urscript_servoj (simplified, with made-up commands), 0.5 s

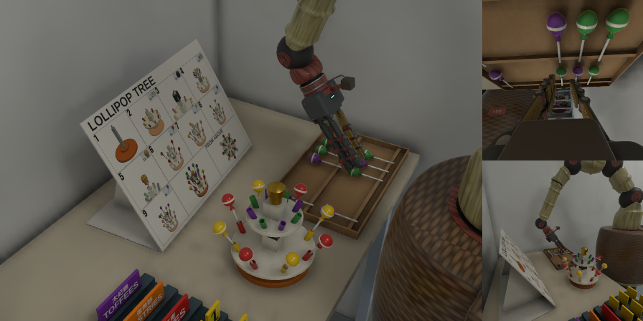R joints 20 38 38 79 -20 61 -14, 413 -227 60, -60 -10 -79, 16 -99 0, 32. Torso joints 334. Base. Camera -51 712 788, 53 -61 -59, -76 -65 0
servoj([0.3502, 0.6550, 0.6636, 1.3757, -0.3506, 1.0592, -0.2456])
rq_move(193)
set_torso([0.334])
set_base([0.000, 0.000, 0.0000])

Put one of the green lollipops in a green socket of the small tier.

servoj([0.3438, 0.6739, 0.6662, 1.3643, -0.3480, 1.0515, -0.2395])
rq_move(201)
set_base([0.000, 0.000, 0.0001])
